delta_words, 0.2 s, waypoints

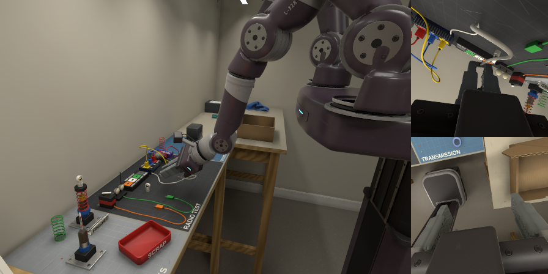R 206 129 1093, 0 100 1, 27 -1 96, 94. L -108 355 679, -75 60 27, -11 29 -95, 12. Base. Camera 1281, 1 33 94, 100 -4 0

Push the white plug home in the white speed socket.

R right 0 L left 14 up 10 away 3 tipaway 16 ccw 15 tipright 8 close 11 B500500500
